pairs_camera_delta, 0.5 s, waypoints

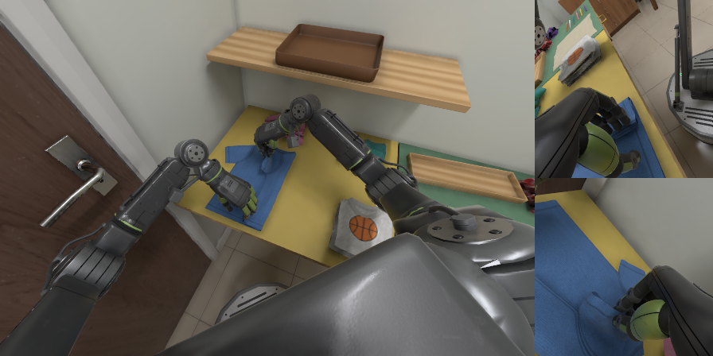R -3 -83 700, 1 53 85, -98 -14 10, 0, tips 15 40 125, 22 50 126, 2 47 125, -12 47 122, -28 49 109. L -88 100 603, 0 59 81, -93 -30 23, 36, tips 15 -21 124, 21 -72 125, 4 -72 125, -13 -73 121, -27 -75 110. Base. Head -23 54. Camera 587, 0 -58 -81

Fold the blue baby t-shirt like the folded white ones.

R: position x=+37 y=-6 z=-34 rotation rx=+5.1 ry=+4.4 rz=+4.3 thumb thumb_x=+4 thumb_y=+34 thumb_z=-17 index index_x=-3 index_y=-20 index_z=-10 middle middle_x=+3 middle_y=-8 middle_z=-5 little little_x=+0 little_y=+0 little_z=+0 | L: position x=+0 y=+0 z=+0 grip=-1 thumb thumb_x=+0 thumb_y=+0 thumb_z=+0 index index_x=+0 index_y=+0 index_z=+0 middle middle_x=+0 middle_y=+0 middle_z=+0 ring ring_x=+0 ring_y=+0 ring_z=+0 little little_x=+0 little_y=+0 little_z=+0 | base forward=+0 left=+0 turn_left=+0.0
